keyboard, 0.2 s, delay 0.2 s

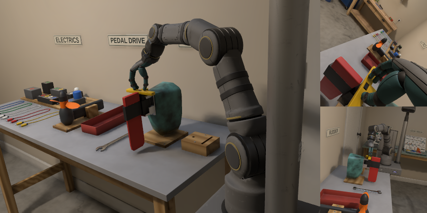R -98 283 1105, -1 100 1, -78 -1 63, 30, tips 13 19 104, 20 61 105, 5 61 105. Base. Camera 522, -3 31 95, 100 9 0

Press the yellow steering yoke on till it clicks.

> d1 r10 z6 index 0 1 0
